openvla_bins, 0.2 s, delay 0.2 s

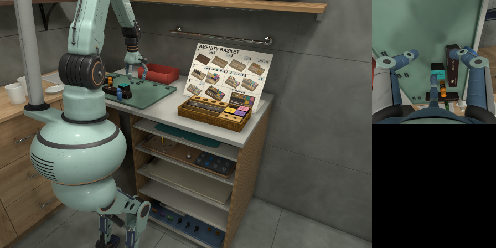R -275 -244 1345, -2 87 49, -93 16 -32, 70, tips 0 -43 146, 37 21 147, -37 21 146. Base. Camera 1390, 2 -87 -50

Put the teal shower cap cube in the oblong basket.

110 122 136 128 91 107 125 128 128 128 128 128 128 128 128 128 128 128 128
